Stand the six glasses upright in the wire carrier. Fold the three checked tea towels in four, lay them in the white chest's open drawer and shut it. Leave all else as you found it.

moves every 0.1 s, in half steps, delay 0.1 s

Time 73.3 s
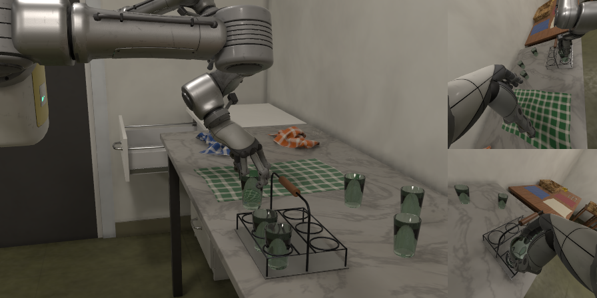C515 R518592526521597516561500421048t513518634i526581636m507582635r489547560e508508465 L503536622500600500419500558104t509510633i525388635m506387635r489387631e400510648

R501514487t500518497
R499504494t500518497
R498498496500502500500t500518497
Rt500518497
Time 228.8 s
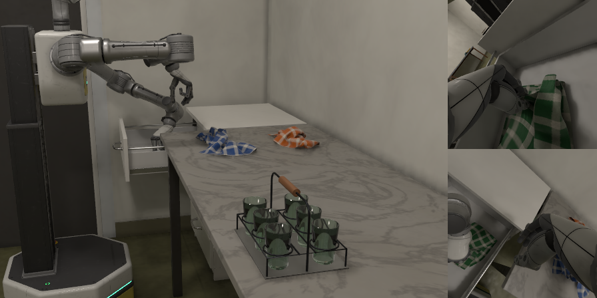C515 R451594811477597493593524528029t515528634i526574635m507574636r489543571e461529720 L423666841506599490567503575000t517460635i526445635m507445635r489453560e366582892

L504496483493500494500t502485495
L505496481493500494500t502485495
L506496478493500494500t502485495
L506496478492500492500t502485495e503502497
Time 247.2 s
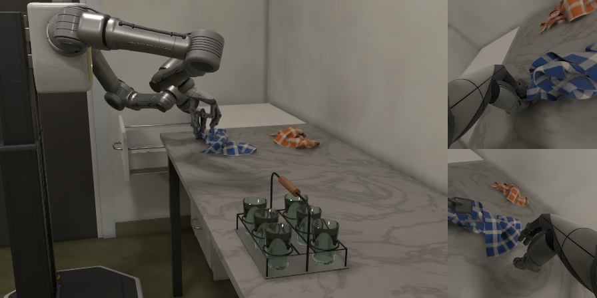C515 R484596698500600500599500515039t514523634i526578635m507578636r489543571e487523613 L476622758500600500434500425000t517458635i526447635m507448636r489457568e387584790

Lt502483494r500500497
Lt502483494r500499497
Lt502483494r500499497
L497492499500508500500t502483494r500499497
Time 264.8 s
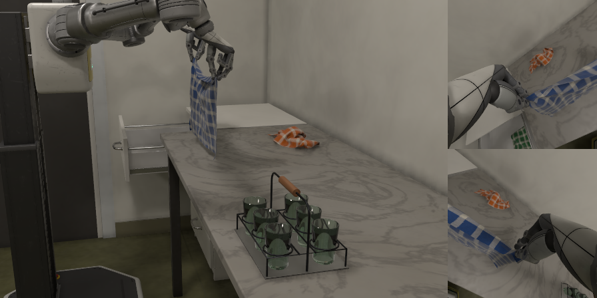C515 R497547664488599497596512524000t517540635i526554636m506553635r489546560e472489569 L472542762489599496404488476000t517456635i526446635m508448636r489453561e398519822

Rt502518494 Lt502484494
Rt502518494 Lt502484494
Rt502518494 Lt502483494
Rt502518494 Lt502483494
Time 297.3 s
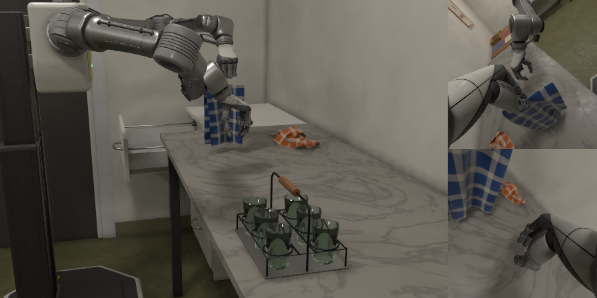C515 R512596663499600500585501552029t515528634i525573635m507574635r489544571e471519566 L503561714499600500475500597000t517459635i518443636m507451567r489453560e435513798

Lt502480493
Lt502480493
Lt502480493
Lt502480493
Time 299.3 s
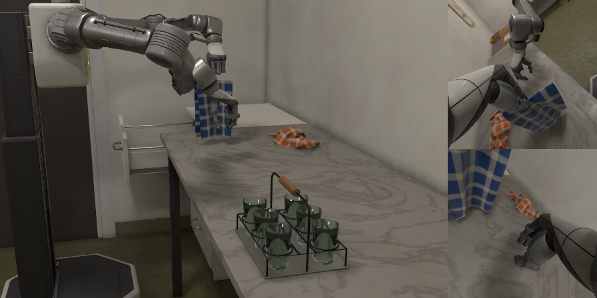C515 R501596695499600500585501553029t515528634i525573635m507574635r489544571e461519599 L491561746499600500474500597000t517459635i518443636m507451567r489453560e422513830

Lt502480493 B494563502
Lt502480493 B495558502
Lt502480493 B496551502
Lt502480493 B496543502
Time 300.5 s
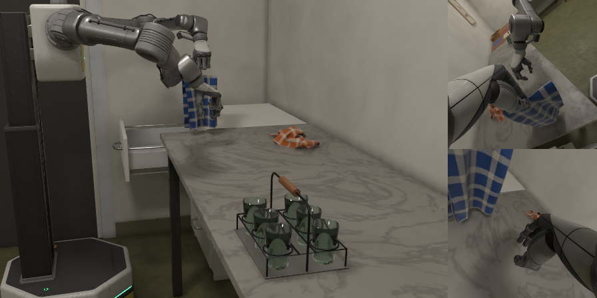C515 R487596736499600500584501554029t515528634i525573635m507574635r489544571e448519639 L477561787499600500473500596000t517459635i518443636m507451567r489453560e407513870

Lt502480493
Lt502480493
Lt502480493
Lt502480493
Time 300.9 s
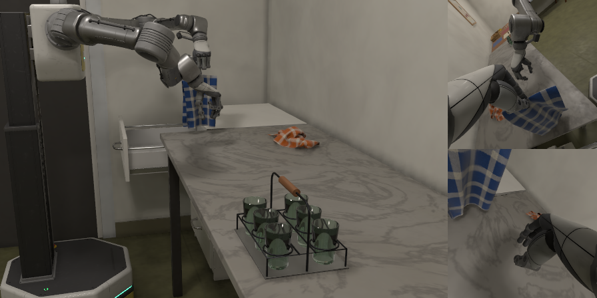C515 R486596736499600500584501554029t515528634i525573635m507574635r489544571e448519639 L477561787499600500473500596000t517459635i518443636m507451567r489453560e407513870

Lt502480493
Lt502480493
Lt502480493
Lt502480493
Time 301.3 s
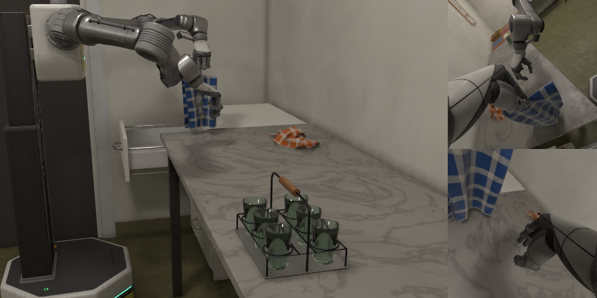C515 R486596736499600500584501554029t515528634i525573635m507574635r489544571e448519639 L477561787499600500473500596000t517459635i518443636m507451567r489453560e407513870

Lt502480493
Lt502480493
Lt502480493
Lt502480493
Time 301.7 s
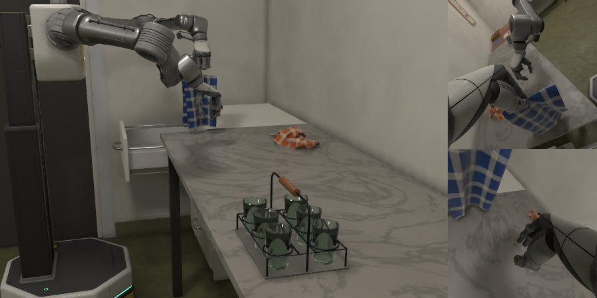C515 R486596736499600500584501554029t515528634i525573635m507574635r489544571e447519639 L477561787499600500473500596000t517459635i518443636m507451567r489453560e407513870

Lt502480493
Lt502480493
Lt502480493
Lt502480493
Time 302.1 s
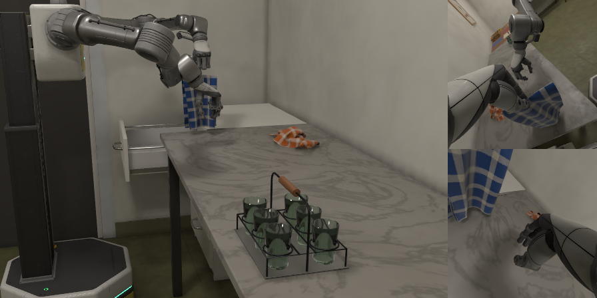C515 R486596736499600500584501554029t515528634i525573635m507574635r489544571e447519639 L477561787499600500473500596000t517459635i518443636m507451567r489453560e407513870

Lt502480493
Lt502480493
Lt502480493
Lt502480493
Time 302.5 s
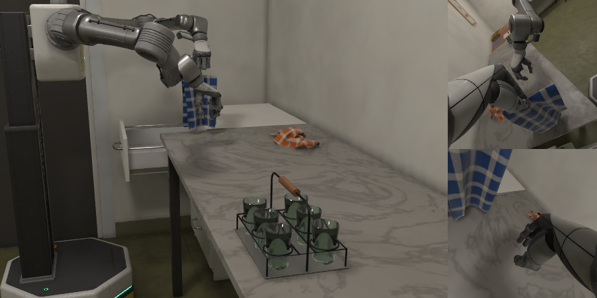C515 R486596736499600500584501554029t515528634i525573635m507574635r489544571e448519639 L477561787499600500473500596000t517459635i518443636m507451567r489453560e407513870

Lt502480493
Lt502480493
Lt502480493
Lt502480493
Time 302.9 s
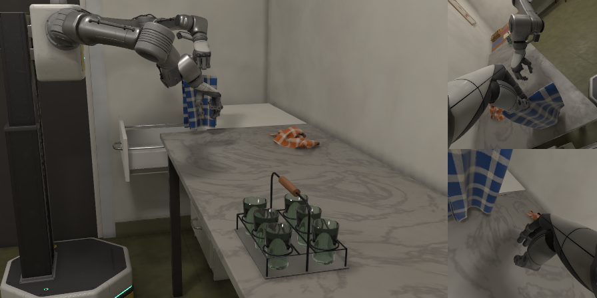C515 R486596736499600500584501554029t515528634i525573635m507574635r489544571e448519639 L477561787499600500473500596000t517459635i518443636m507451567r489453560e407513870

Lt502480493
Lt502480493
Lt502480493
Lt502480493
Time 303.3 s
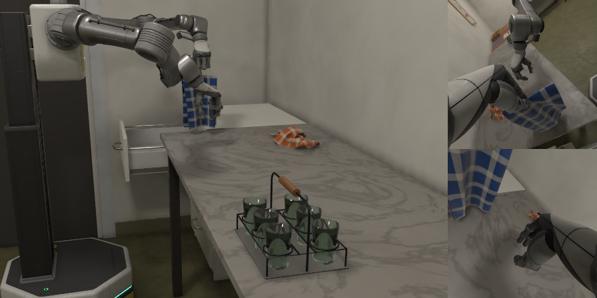C515 R486596736499600500584501554029t515528634i525573635m507574635r489544571e448519639 L477561787499600500473500596000t517459635i518443636m507451567r489453560e407513870

Lt502480493
Lt502480493
L493498509t502480493
L484498529502500499500t502480493
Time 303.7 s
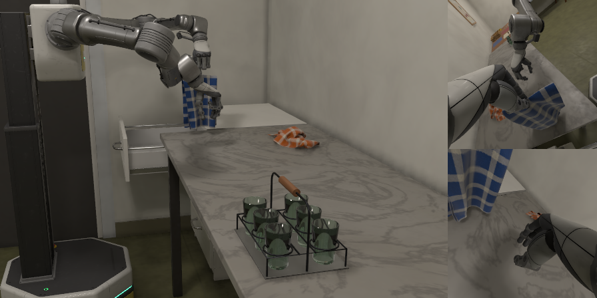C515 R486596736499600500584501554029t515528634i525573635m507574635r489544571e448519639 L477561787499600500473500596000t517459635i518443636m507451567r489453560e407513870

L475498552504500500500t502480493
L467498573505502502500t502480493
L462498582505502502500t502480493
L462498584505500502500t502480493
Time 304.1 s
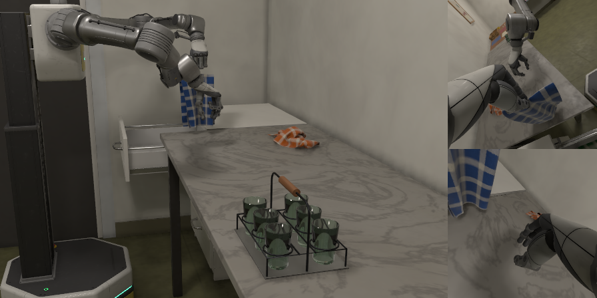C515 R486596736499600500584501554029t515528634i525573635m507574635r489544571e447519639 L472561797499600502474497597000t517459635i518443636m507451567r489453560e401512876

L461500585507500501500t502480493e450486539
L462500584507502501500t502480493e449482538
L462498584507502501500t502480493
L462500584506502504500t502480493
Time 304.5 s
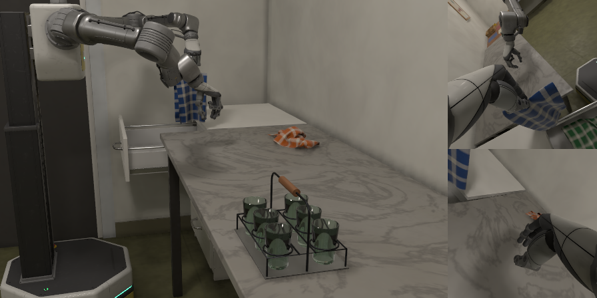C515 R486596736499600500584501554029t515528634i525573635m507574635r489544571e448519639 L464561815499600507475493596000t517459635i518443636m507451567r489453560e389509886

L462502584508500503500t502480493
L463506581507500501500t502480493
L462510582508500503500t502480493
L463510581508500503500t502480493e458490518
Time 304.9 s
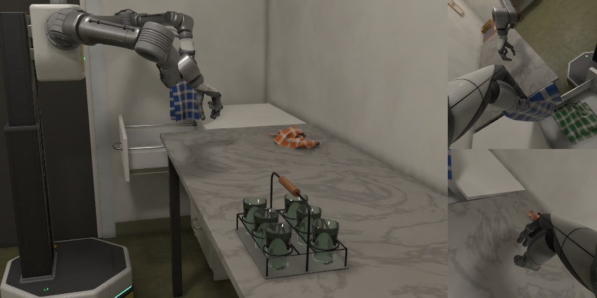C515 R486596736499600500584501554029t515528634i525573635m507574635r489544571e448519639 L456562833498599511475489596000t517459635i518443636m507451567r489453560e376507892

L463514581508500503500t502480493e457488517
L463516581508500503500t502480493e456488515
L463518581508500503500t502480493
L464518579507500501500t502480493
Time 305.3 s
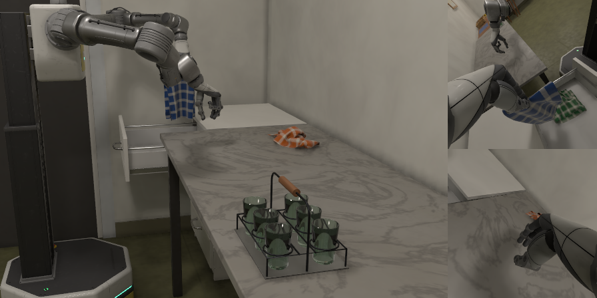C515 R486596736499600500584501554029t515528634i525573635m507574635r489544571e448519639 L449566851496599516476483596000t517459635i518443636m507451567r489453560e365504896

L464520579509500500500t502480493
L464524579510500502500t502480493
L467528580508500503500t502480493
L470532576507500501500t502480493
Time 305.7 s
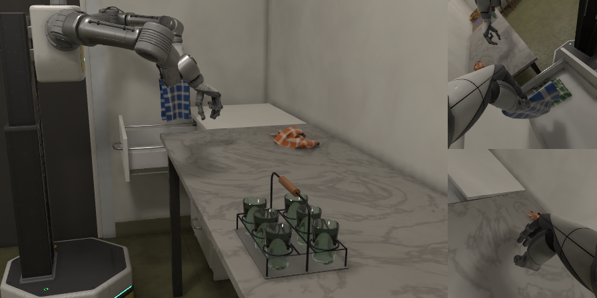C515 R486596736499600500584501554029t515528634i525573635m507574635r489544571e448519639 L441570868495598522476478594000t517459635i518443636m507451567r489453560e356503899

L472538576507500501500t502480493e480506504
L473544573507500501500t502480493e488506503
L475548572505500502500t502480493
L477550571505500502500t502480493
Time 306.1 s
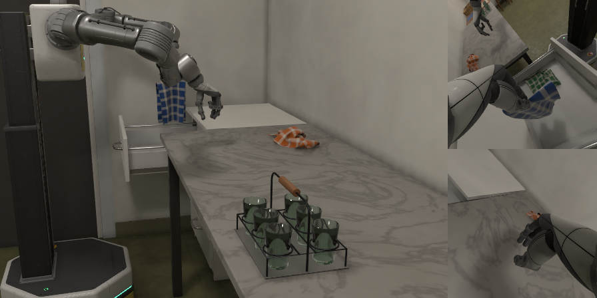C515 R486596736499600499584501554029t515528634i525573635m507574635r489544571e448519639 L435579885494597525476474593000t517459635i518443636m507451567r489453560e351504900

L479548568507500501500t502480493
L481544561t502480493
L482536549504500500500t502480493
L484528539504500500500t502480493
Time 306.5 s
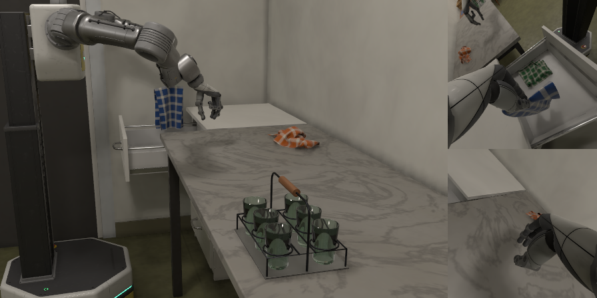C515 R486596736499600499584501554029t515528634i525573635m507574635r489544571e448519639 L430590900493596528476471593000t517459635i518443636m507451567r489453560e349508900

L490518526t502480493
Lt502480493
Lt502480493
Lt502480493
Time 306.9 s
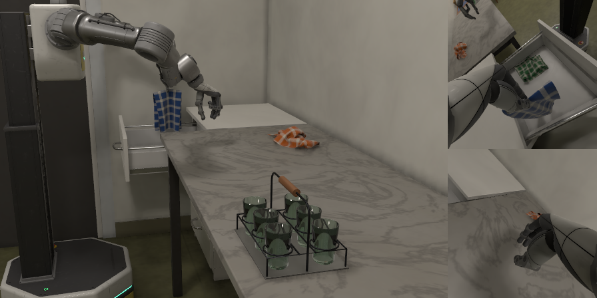C515 R486596737499600499584501554029t515528634i525573635m507574635r489544571e448519639 L428594907492595530476469592000t517459635i518443636m507451567r489453560e349510900

L499496498t502480493
Lt502480493
Lt502480493
Lt502480493
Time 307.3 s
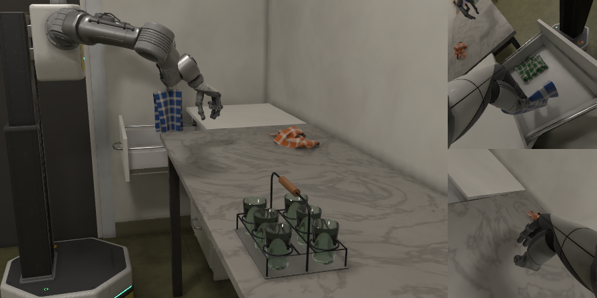C515 R486596736499600499584501554029t515528634i525573635m507574635r489544571e448519639 L428594907492595530476469592000t517459635i518443636m507451567r489453560e349510900

Lt502480493
Lt502480493
Lt502480493
Lt502480493
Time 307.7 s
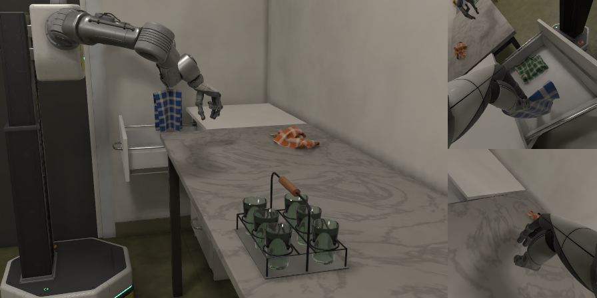C515 R486596736499600499584501554029t515528634i525573635m507574635r489544571e448519639 L428594907492595530476469592000t517459635i518443636m507451567r489453560e349510900

Lt502480493
Lt502480493
Lt502480493
Lt502480493
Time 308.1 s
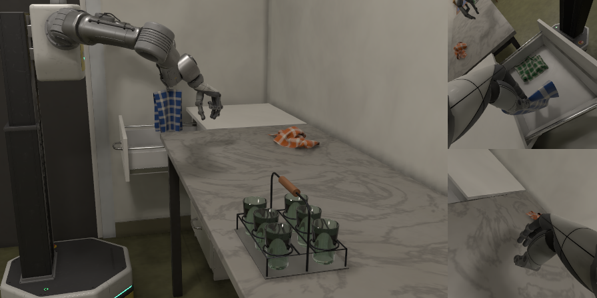C515 R486596736499600499584501554029t515528634i525573635m507574635r489544571e448519639 L428594907492595530476469592000t517459635i518443636m507451567r489453560e349510900

Lt502480493
Lt502480493
Lt502480493
Lt502480493
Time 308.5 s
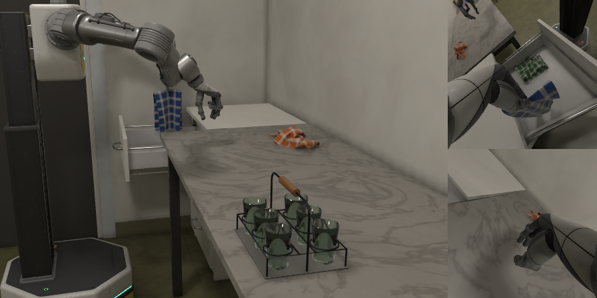C515 R486596736499600499584501554029t515528634i525573635m507574635r489544571e448519639 L428594907492595530476469592000t517459635i518443636m507451567r489453560e349510900

Lt502480493
Lt502480493
Lt502480493
Lt502480493
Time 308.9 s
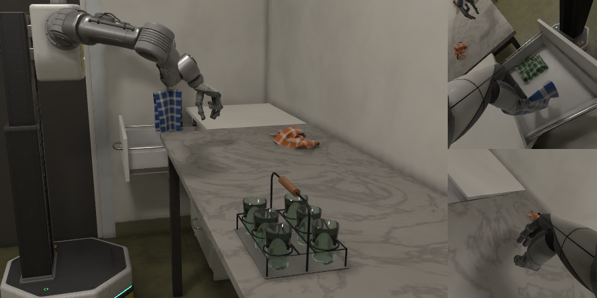C515 R486596736499600499584501554029t515528634i525573635m507574635r489544571e448519639 L428594907492595530476469592000t517459635i518443636m507451567r489453560e349510900

Lt502480493
Lt502480493
Lt502480493
Lt502480493
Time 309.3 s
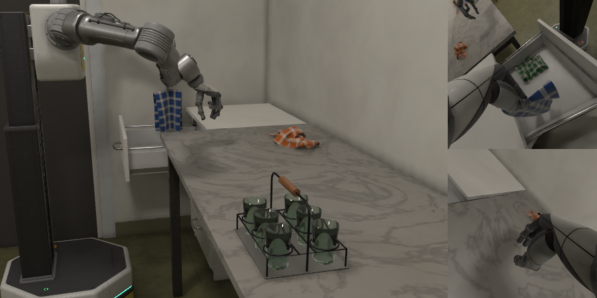C515 R486596736499600499584501554029t515528634i525573635m507574635r489544571e448519639 L428594907492595530476469592000t517459635i518443636m507451567r489453560e349510900

Lt502480493
Lt502480493
Lt502480493
Lt502480493
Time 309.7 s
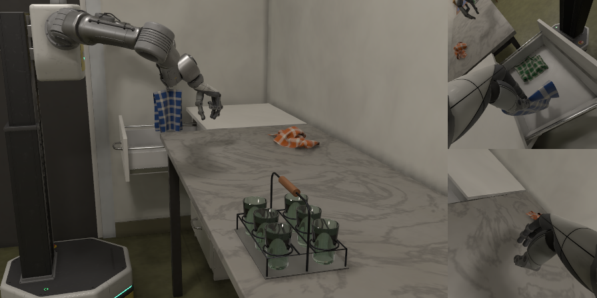C515 R486596736499600499584501554029t515528634i525573635m507574635r489544571e448519639 L428594907492595530476469592000t517459635i518443636m507451567r489453560e349510900

Lt502480493
Lt502480493
Lt502480493
Lt502480493
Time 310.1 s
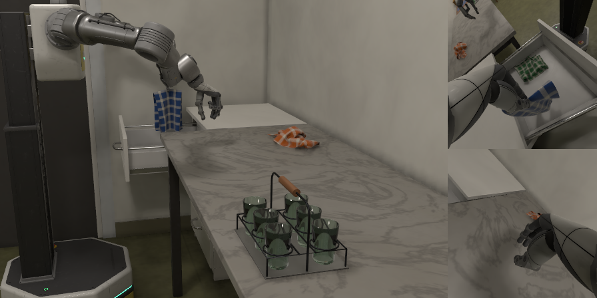C515 R486596736499600499584501554029t515528634i525573635m507574635r489544571e448519639 L428594907492595530476469592000t517459635i518443636m507451567r489453560e349510900

Lt502480493
Lt502480493
Lt502480493
Lt502480493
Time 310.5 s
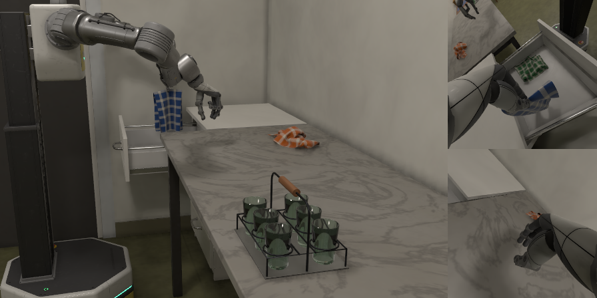C515 R486596736499600499584501554029t515528634i525573635m507574635r489544571e448519639 L428594907492595530476469592000t517459635i518443636m507451567r489453560e349510900

Lt502480493
Lt502480493
Lt502480493
Lt502480493
